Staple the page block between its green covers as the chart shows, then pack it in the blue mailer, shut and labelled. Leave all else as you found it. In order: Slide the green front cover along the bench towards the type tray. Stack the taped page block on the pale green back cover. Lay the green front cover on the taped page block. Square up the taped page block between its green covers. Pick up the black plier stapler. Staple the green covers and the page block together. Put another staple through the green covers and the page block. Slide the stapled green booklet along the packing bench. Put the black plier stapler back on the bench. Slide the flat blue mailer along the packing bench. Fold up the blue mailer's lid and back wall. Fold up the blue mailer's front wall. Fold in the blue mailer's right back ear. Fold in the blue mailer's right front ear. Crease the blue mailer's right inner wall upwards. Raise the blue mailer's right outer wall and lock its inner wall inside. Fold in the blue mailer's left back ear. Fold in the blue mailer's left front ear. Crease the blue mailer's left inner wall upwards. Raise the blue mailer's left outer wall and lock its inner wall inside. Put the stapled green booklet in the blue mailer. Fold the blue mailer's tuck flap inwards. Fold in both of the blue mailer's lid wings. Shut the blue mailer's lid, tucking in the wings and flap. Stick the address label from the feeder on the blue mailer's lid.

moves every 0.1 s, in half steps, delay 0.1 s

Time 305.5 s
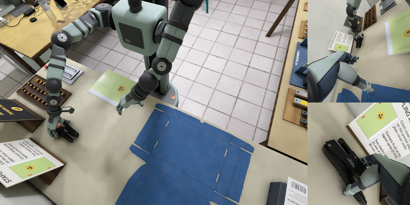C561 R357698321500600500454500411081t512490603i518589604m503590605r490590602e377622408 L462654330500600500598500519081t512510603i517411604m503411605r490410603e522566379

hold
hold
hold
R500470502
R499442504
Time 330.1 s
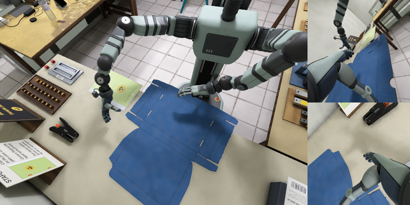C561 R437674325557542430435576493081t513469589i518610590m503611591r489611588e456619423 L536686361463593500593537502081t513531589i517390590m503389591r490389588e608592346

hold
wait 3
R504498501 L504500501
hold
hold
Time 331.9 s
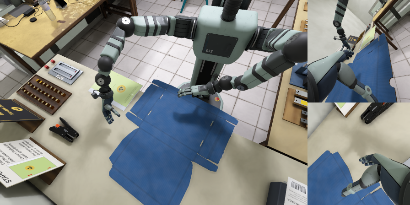C561 R437674324556542429436576495081t513488602i518590604m503593604r490593601e456619422 L536686361463593500593537502081t513531589i517390590m503389591r490389588e608592346

Rt499500500
Rr500499500 Lt515491507i501498499m500499500
Lt540467509i503494496m500497501r499498499
Lt554438498i504491494m500488498r498494498
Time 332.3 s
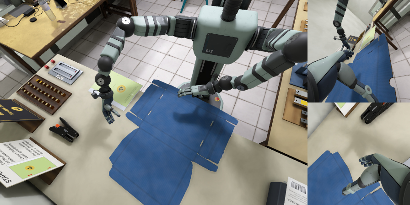C561 R437674324556542429436576495081t513490603i518589604m503589605r490590602e456619422 L536686361463593500593537502081t516529590i518390589m503389591r490389588e608592346

Lt540417478i504494495m500485495r497494497
Lt503415465i502496496m500488495r497495497
Lt479439473i501498497
Lt478468484i500498498m500500501
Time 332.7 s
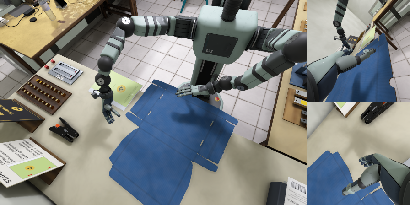C561 R437674324556542429436576495081t513489603i518589604m503589605r490590602e456619422 L536686361463593500593537502055t573445576i522381583m503373587r487382585e608592346

Lt488493499i497508508m500507507r499500500
Lt494510509i492533523m500538519r500516512
Lt490523513i492560525m500576505r503560514
Lt480533508i496565514m502579472r506581485
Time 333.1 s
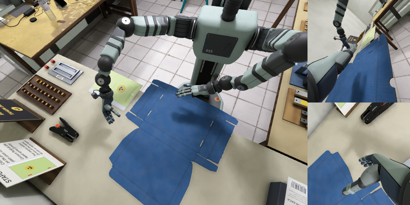C561 R437674324556542429436576495081t513489603i518589604m503589605r490590602e456619422 L536686361463593500593537502017t550417566i518391592m503384597r486385587e608592346

Lt472537499i500548501m502549458r505563462
Lt480526496r503526460
Lt488515495i500508498
Lt494504496m500501497r500500493
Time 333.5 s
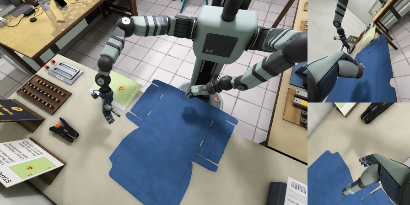C561 R437674324556542429436576495081t513489603i518589604m503589605r490590602e456619422 L536686361463593500593537502000t525456572i514459605m505463566r491466563e608592346

Lt496502497i500501500
Lt498501498
hold
hold
Lt499500499
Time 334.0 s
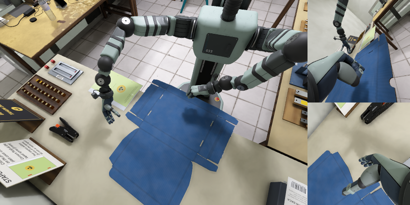C561 R437674324556542429436576495081t513489603i518589604m503589605r490590602e456619422 L536686361463593500593537502000t518463568i514460605m505464563r491466556e608592346

L502500502
R509506495498498498500 L504514513498508500500
R516516486497494495500 L510532528498516500500
R521524481497492495500 L513542536500522500500
R521526479495492495500t500505501i500497501m500499500 L513544538500524500500
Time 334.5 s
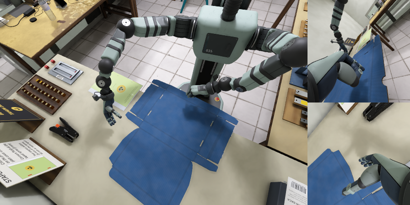C561 R440677322559540430438578492081t513489603i518589604m503589605r490590602e457620420 L537692366463593503593537492000t518462567i514460605m505464563r491466556e607598342

R518522484495494495500t500509501i500491501m500495500r500496500 L508538529500516502500
R512518490496494497500t500509501i500491501m500492500r500493500 L504530515500506502500
R507516493498496498500t500507500i500494500m500490500r500490500 L503526505
R507516493498496498500t500504500i500496500m500495500r500496500 L504526501
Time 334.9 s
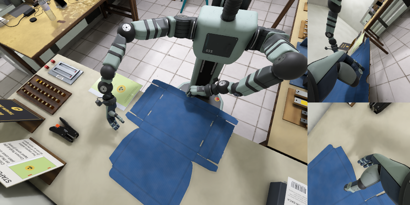C561 R442682319563536432440579487071t513498604i518580605m504583605r490584602e457623418 L538699370463593506591538485000t518462567i514460605m505464563r491466556e605606339

R507516493498496498500i500498500m500499500r500495500 L502526500
R509514491498496498500t500507500i500495500m500498500r500494500 L502526500
R512514488496494497500t500503500i500497500r500499500 L502520500
R518512484495492495500t500502500m500499500r500498500
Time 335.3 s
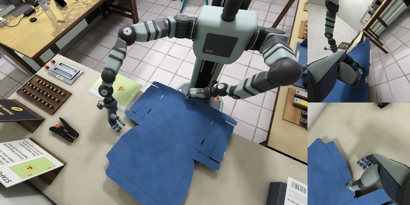C561 R443685317566534433442580484061t513504604i518576605m504579605r490577602e457625415 L538704370463593506591538485000t518462567i514459605m505464563r491466556e604612337

R518506490497494495500i500499500m500496500r500498500
R508500497498498498500
R504498501
Rm500499500 Li500501500
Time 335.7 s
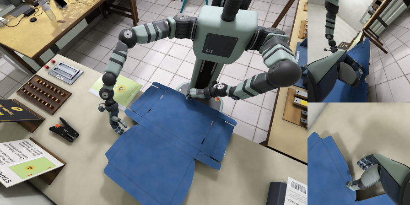C561 R446687315569531435445581480058t513505604i518575605m504575605r490575602e458628412 L538705370463593506591538485000t518462567i514459605m505464563r491466556e604613337

Rt500501500i500498500
R513498494498500498500t500504500i500495500m500496500r500496500 Li500502499
R524500485493500491500t500505500i500497500m500498500r500495500
R533502478491500489500t500501500m500499500r499500500 Li500501500
R535504479491502489500t500502500i500498500m500498500r500499500 Li500501500
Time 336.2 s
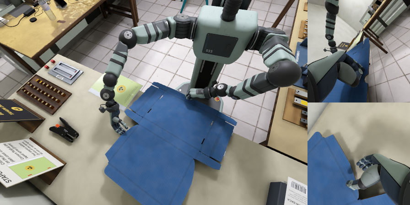C561 R449687312570526434449583478051t513508604i517571605m504572605r490571602e458630412 L538705370463593506591538485000t517463567i515461604m505464563r491466556e604613337

R536502477491502491500t500505500i500494500m500494500r500496500
R529500478491500491500t500509500i500491500m500491500r500491500 Li500499500
R527496478493500491500t500510500i500495500m500490500r500489500
R527498480493500491500t500504500i500495500m500495500r500495500
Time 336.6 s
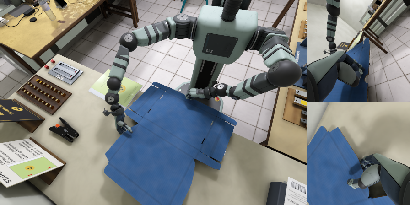C561 R455687308572518433454585474041t513512604i517565605m504567605r490568602e459632410 L538705370463593506591538485000t517463567i515460604m505464563r491466556e604613337

R522496485493500493500t500504500i500496500m500495500r500495500 Li500498501
R513496494495500495500i500496500m500495500r500494500 Li499498501
R506494499t499503500i500496500 Li500499501
R504494503496500497500t500504500i500496500m500496500r500496500 Li500501500
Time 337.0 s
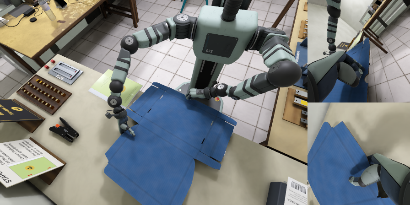C561 R459687304573511432459586470028t513519604i517560605m504559605r489559602e459634409 L538705370463593506591538485000t517463567i514459605m505464563r491466556e604613337

R504494503497500495500t500504500i500496500
R504494503497500495500t500504499i500498500
R504494501t501511497i500494499m500496499
Rt500501500i500499500m500499500
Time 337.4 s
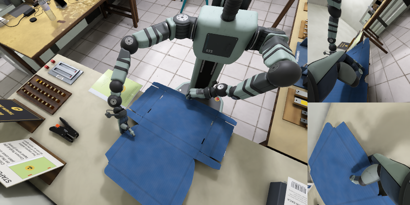C561 R459686304573507432461586468020t513523604i517555605m504555605r489555602e459635410 L538705370463593506591538485000t517463567i515460604m505464563r491466556e604613337

Rt500502500i500498500m500499500
Rt499496502i500502501m500502501
Rm500501500
Ri500501500 L500480498500498500500i500499500
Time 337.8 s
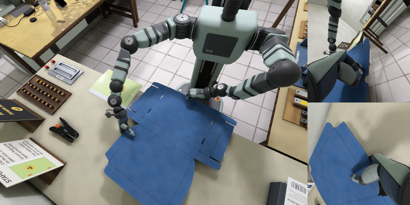C561 R459686304573507432461586468017t513525604i517554605m504554605r489555602e459635410 L538705370463593506591538485000t517463567i515460604m505464563r491466556e604613337

L499454494500492500500
L495438493500488500500
L495434493500488500500
L490452484499484504500i500499501
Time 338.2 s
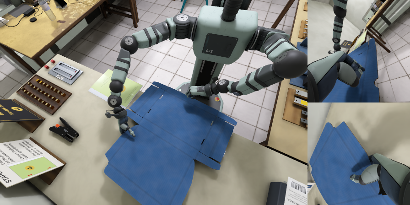C561 R459686304573507432461586468019t513524605i517555605m504555605r489555602e459635410 L537695368463593503592537491000t517463567i515462604m505464563r491466556e605604340

Ri500499500 L480478471496476512500
L475494460496472516500
L474498456496472518500
Ri501498499 L476496458496472518500
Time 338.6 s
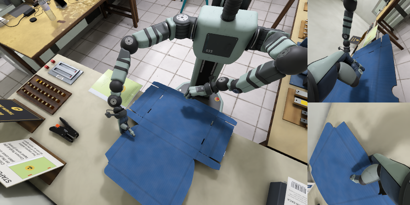C561 R459686304573507432461586468019t513524605i517555606m504555605r489555602e459635410 L532690361455589494589545506000t517463567i515461604m505464563r491466556e606601341

L475496460496472518500
L475496462496472518500
Ri500499500 L473498462496472516500
L473498460496472516500
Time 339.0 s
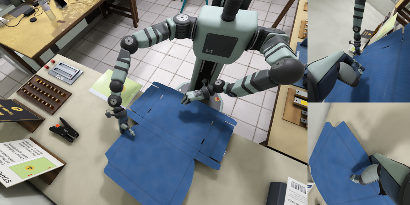C561 R459686304573507432461586468018t513524605i518554605m504555605r489555602e459635410 L525690350447582480579557524000t517463567i515460604m505464563r491466556e604612337

L473496460494472517500
L475496460494470517500
Ri499499500 L475498462496472516500
L482506471496480514500
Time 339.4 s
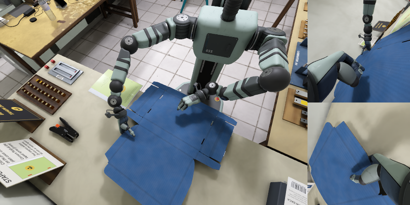C561 R459686304573507432461586468018t513524605i518554605m504555605r489555602e459635410 L519689342444576467567565536000t517463567i515460604m505464563r491466556e600620336

Ri499500500 L490520484497488510500
L497530493497494506500
L499532496497494504500
L499532496495496503500
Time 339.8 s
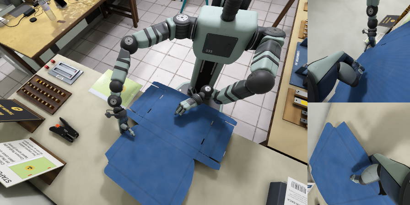C561 R459686304573507432461586468019t513524605i517555605m504555605r489555602e459635410 L517694338442572461559570540000t517463567i515460604m505464563r491466556e592627339

Ri501499500 L499532496495496503500
L500522500497496504500
hold
Li499500500
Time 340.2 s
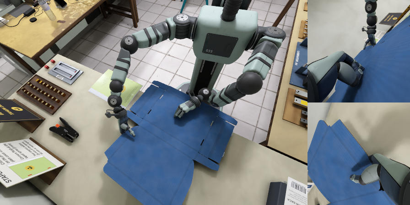C561 R459686304573507432461586468019t513524605i518556606m504555605r489555602e459635410 L516699337442569457556572541000t517463567i515459605m505464563r491466556e585633342

Ri500498499 Li499500500
Ri500497499
L504506501i500502499
L504510501
L502514500
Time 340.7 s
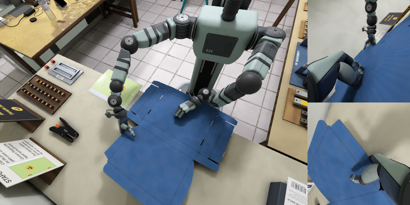C561 R459686304573507432461586468019t513524605i518556605m504555605r489555602e459635410 L516699337442569457556572541000t517463567i514459605m505464563r491466556e585633342

Ri500496499 L502516500i500504499
L504516501i500504499
L504514503i501505498
Li501504498
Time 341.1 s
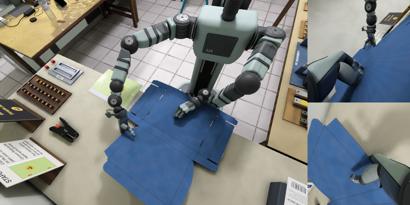C561 R459686304573507432461586468019t513524605i518556605m504555605r489555602e459635410 L516700337441569457556573541000t517462567i514457605m505464563r491466556e585635343

Ri500495499
Lt500501501i500504499
L502512500i501506499
L502516500i501506498
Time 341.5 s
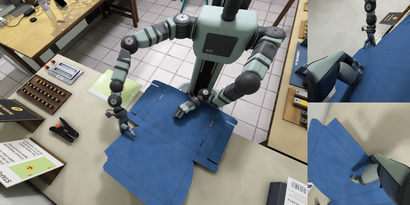C561 R459686304573507432461586468019t513524605i518555605m504555605r489555602e459635410 L516700337442569457556572541000t517462567i514456605m505464563r491466556e585635343

Ri499495499 L502518500
L502520500t501502501
L502522500
Li501507497
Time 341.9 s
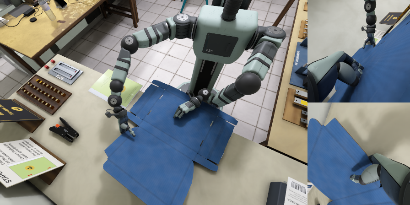C561 R459686304573507432461586468019t513524605i517555605m504555605r489555602e459635410 L516701337442569458556572541000t517462567i514456605m505464563r491466556e585635342

Li501508497
hold
Ri501495499 L502520500t501503501i502509497
R502494500500500502500t500499499i501496499m500501500r500501500 Li502510496
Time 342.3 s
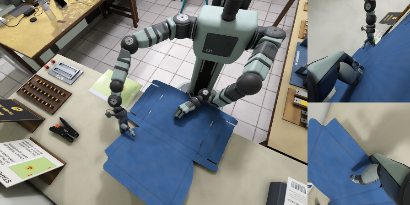C561 R459686304573507432461586468019t513524605i517555605m504555605r489555602e459636410 L516701337442570458556572541000t518462567i514456605m505464563r491466556e586635342

R505482507499496510500t500496499i501500499m500504500r500504500 L502522500i502511496
R508470513495490522500t500492499i500505499m500508500r500508500 Lt500504501i502512495
R510462516494488525500t500491500i500508499m500508500r500508500 Li502513495
R510462516494488525500t500499500i500501499m500501500r500501500e493474521
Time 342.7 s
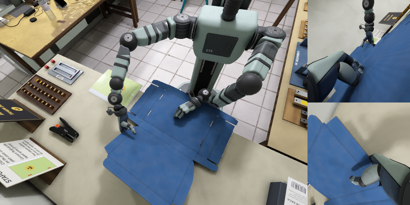C561 R461681307575514435453580463032t512517604i518562605m504562605r489562603e458631413 L516701337442570458556572541000t518462567i516457605m505464563r491466556e586635342

R516462518495490520500t500499500i500501500m500501500r500501500e492480525 L502524502i500512495
R521462523494490513500t500496500i500504500m500504500r500504500e492482529 Li499514493
R523462525493492509500t500492500i500509500m500509500r500508499e491486533 Li499514493
R525462526491492509500t500498500i500503500m500502500r500502499 Li500513494
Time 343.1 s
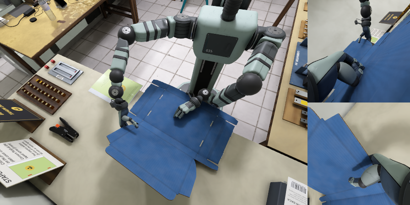C561 R463675311577519439448573457038t512515604i518565605m504565605r489566603e456628418 L516701337442570458556572542000t518463567i516459605m505464563r491466556e586635342

R528462530490490511500t500497500i500503501m500502500r500503499
R529464536490490511500t500495500i500505501m500503500r500505500
R531466539490490511500t500491500i500510500m500508500r501508500 Li503514494
R531466541490490511500t500498500i500502500m500501500r501501500
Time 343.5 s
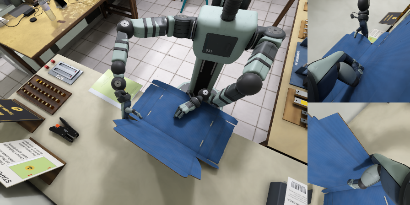C561 R468667318579520442446566448050t512509604i518573606m504570605r489574602e454626427 L516701337442570458556571541000t517463567i514459605m505464563r491466556e586634342

R529474538493490509500t500498500i500502500m500502500r501500500 Li503513494
R529482538493490507500t500496500i500504500m500504500r500502500 Li503514493
R527484538491492509500t500492500i500506500m500508500r500505500
R529484540491492509500t500489500i500507500m500510500r500508500 Li503512494
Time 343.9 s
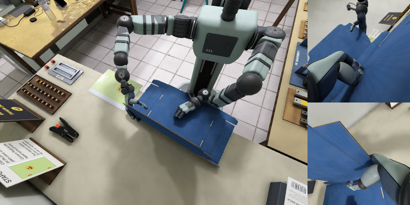C561 R474662327582521447446558440060t512504604i518579605m504575605r490581601e453626437 L516701337442570458556572541000t518463567i514459605m505464563r491466556e586635342

R535490553486488510500t500489500i500507500m500510500r500507500 Li502511495
R543496567482484514500t500490499i500507499m500510500r500508500
R546506573482482514500 Li502510496
R543516569482484514500r500504500 Li503514494
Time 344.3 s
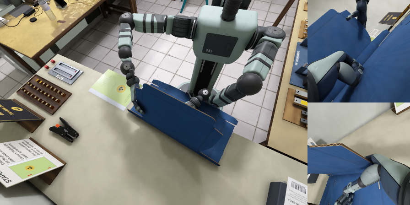C561 R482661341585523453448544427081t512490603i518589604m503589606r490594601e454633453 L516701337442570458556571541000t518463567i515458605m505464563r491466556e587635342

R531526549486488510500r500501501 L502522500i502511495
R520530531491490507500r500498501 Li502512495
R513534522493490505500r499497502
R511536520493492503500t501500500 Li501515493
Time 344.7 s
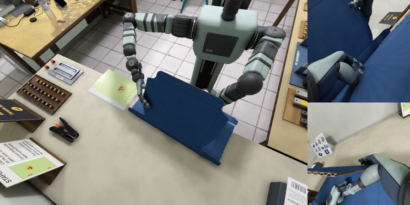C561 R487666349587525457451533420081t512489603i518589604m503590606r492596601e456637460 L516701337442570458556572542000t518463567i517458605m505464563r491466556e587635341

R510538518493494503500r498496502 L502524502i500514493
R508540515495494503500r497495502 Lt500503502
R506540513498492502500t501501501r497494502 Li503512494
R507540511496492501500r495494502 Li503512495
